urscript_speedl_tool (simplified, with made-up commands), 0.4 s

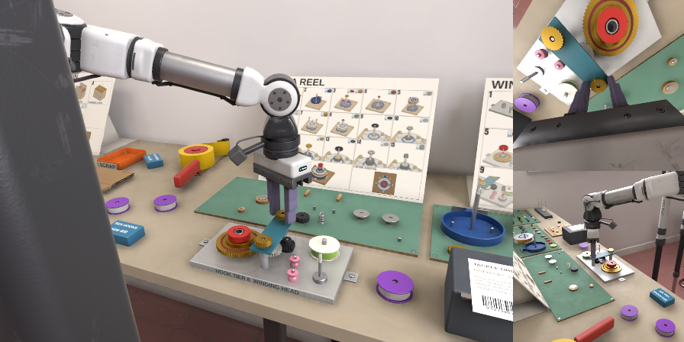R 32 343 619, 0 100 0, -61 0 79, 33. Base. Camera 411, -2 38 92, 100 5 0

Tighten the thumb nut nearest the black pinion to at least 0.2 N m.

speedl(in_tool([0.001, -0.003, 0.000, 0.00, 0.00, -2.22]), a=5)
rq_move(179)
set_base([0.000, 0.000, 0.000])
